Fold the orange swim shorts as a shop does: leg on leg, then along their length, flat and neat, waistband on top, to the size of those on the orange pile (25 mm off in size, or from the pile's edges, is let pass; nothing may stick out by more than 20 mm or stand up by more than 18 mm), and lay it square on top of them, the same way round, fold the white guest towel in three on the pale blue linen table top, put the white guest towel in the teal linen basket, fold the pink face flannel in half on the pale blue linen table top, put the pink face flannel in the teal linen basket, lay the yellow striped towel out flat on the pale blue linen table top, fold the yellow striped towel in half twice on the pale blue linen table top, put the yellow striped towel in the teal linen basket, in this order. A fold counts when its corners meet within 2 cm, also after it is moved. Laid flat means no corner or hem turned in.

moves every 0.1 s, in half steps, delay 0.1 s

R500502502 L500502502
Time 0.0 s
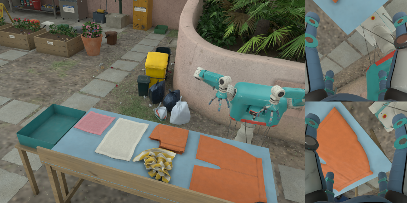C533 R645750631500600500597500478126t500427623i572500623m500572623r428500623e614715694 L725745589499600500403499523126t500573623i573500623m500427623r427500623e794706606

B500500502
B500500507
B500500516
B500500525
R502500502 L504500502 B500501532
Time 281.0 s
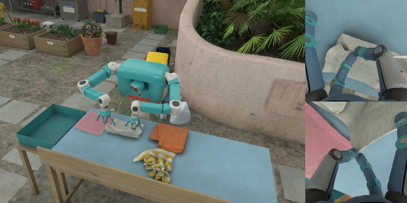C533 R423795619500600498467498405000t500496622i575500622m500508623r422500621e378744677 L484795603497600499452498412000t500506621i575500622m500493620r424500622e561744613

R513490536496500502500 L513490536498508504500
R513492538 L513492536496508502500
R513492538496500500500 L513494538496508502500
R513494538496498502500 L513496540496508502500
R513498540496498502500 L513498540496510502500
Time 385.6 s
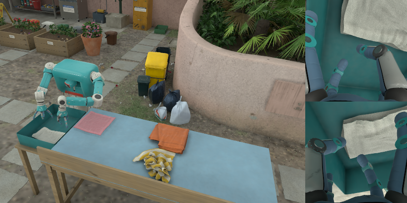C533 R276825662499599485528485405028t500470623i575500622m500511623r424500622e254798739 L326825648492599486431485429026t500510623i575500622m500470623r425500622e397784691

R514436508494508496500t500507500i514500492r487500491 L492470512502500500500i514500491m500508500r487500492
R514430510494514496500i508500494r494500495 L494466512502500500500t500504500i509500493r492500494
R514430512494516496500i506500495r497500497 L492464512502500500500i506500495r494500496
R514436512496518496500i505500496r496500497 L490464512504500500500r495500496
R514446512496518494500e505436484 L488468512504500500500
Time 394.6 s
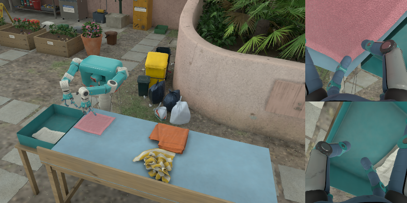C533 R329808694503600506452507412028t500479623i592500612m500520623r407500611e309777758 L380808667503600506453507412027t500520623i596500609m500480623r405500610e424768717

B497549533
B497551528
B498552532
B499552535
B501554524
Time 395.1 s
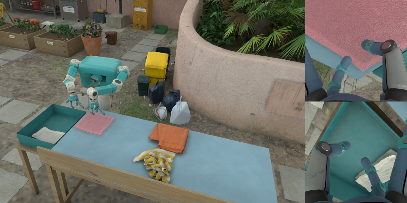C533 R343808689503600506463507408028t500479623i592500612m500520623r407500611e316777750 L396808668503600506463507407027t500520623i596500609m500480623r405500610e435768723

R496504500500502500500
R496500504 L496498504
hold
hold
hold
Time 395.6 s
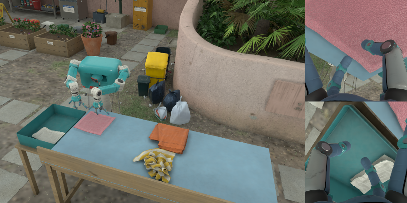C533 R348808689503600506465507406028t500479623i592500612m500520623r407500611e319777749 L401808669502600506466507406027t500520623i596500609m500480623r405500610e438768726

hold
R500500504
hold
hold
hold
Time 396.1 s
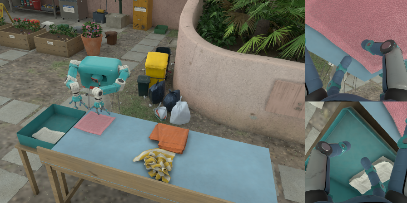C533 R349808688503600506467507406028t500479623i592500612m500520623r407500611e319777748 L403808669502600507467507406027t500520623i596500609m500480623r405500610e439768727

B500500500
B500500505
B503500511
B505501513
B504501531
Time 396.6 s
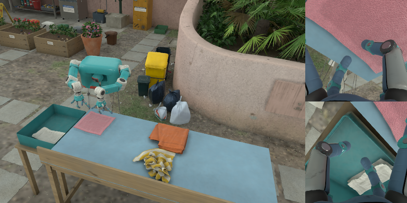C533 R353807689502600506469506405028t500479623i592500612m500520623r407500611e321777748 L407807671502600506469506405027t500520623i596500609m500480623r405500610e441768729

R508498506 L508498506 B503502547
B501504555
L500504500 B501506563
R500502500 L502502500 B501508570
L506502502 B501510572
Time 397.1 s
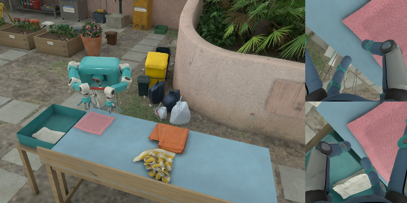C533 R374808685501600507485507401028t500479623i592500612m500520623r407500611e334777738 L431808677501600507486507401027t500520623i596500609m500480623r405500610e455769740

R500498504 B501514574
B503517576
R507490526 B504520575
L507488530 B502520581
R495496522 L495496524 B498519597
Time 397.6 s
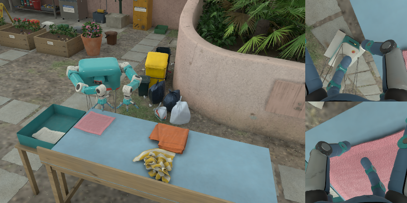C533 R407809685499600507508508401028t500479623i592500612m500520623r407500611e354779730 L464809690500600507510507401027t500520623i596500609m500480623r405500610e478769762

R499500516500498500500 L495500520 B501520598
R496504512 B500520582
R484504497 L480500493 B502526547
B502529522
R507518480 L507522482 B502528519
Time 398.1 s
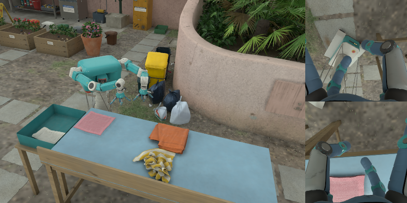C533 R443806704498600506538506407028t500479623i592500612m500520623r407500611e382778726 L496805726498600505538505407027t500520623i596500609m500480623r405500610e490769792

R502496504 L500496502 B501529514
R498494504 L496492500 B500530500
R500504494 B502531492
R500504498 L502504498 B507530482
B513530463
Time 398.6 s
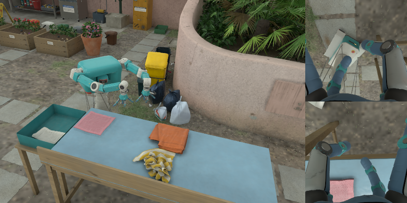C533 R451808703497600507542507409028t500479623i592500612m500520623r407500611e388777725 L502808727497600506542507409027t500520623i596500609m500480623r405500610e489769793

R494500502498502500500 L494498502 B518530442
B522528423
R491490520 L493492522 B525526411
R493484534 L495486534 B528522398
R497494524 L495498524498504502500 B529517382
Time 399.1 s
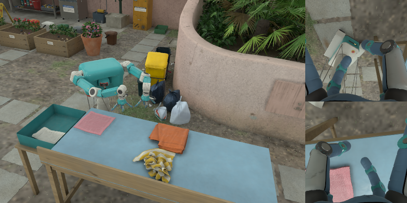C533 R447809685499600507533507406028t500479623i592500612m500520623r407500611e386779715 L501808705498600508535508407027t500520623i596500609m500480623r405500610e498769778

L478504505 B530511391
B535506396
R506506498 B537501394
B540499397
R497488524498500500500 B543500389
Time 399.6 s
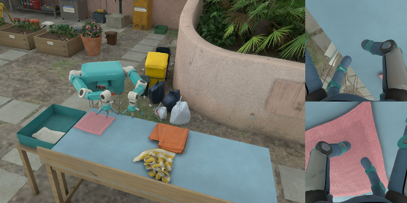C533 R416810658500600508504508400028t500479623i592500612m500520623r407500611e366779705 L473810661500600509505509401027t500520623i596500609m500480623r405500610e490770733

R495496520 L487494524 B546501384
Re486480490 L460502507496512500500 B543503390
R480516495 B532503406
R498500512 L502502514500500500500 B521501423
L504468554492510502500 B513498441
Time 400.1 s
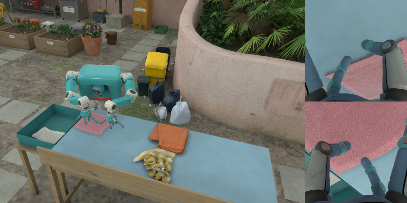C533 R376812634503600508477509403028t500479623i592500612m500520623r407500611e340780694 L433812622502599510481510402027t500520623i596500609m500480623r405500610e471770688

R509480536e504466498 L462470549488524502500 B511490466
R495498516502494500500e502466496 L433490538490530500500 B505488488
R511466530492486498500e514460498 L440472550488528502500
R533450537484482497500e522460495 L452470554490526502500
R541458525484480497500e526462497 L461488537492524502500
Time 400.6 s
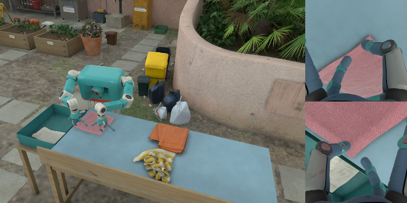C533 R361812635503599511461511408028t500479623i592500612m500520623r407500611e327780696 L420808617503600508470508405027t500520623i596500609m500480623r405500610e463770675

R539464523484480497500e526466499 L459490535
R539462527
R535468523486484496500 L465486535
R533474521 L465490533
hold
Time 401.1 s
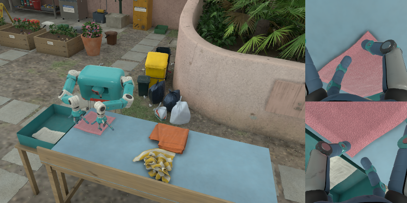C533 R363809635502600508465508407028t500479623i592500612m500520623r407500611e326779695 L419808617503600507468507405027t500520623i596500609m500480623r405500610e463770674

R531474523488486496500
L467488533494520502500
R521482517 L467490533492518502500 B500500500
R516486515 L463494533
R514488514 L459502531
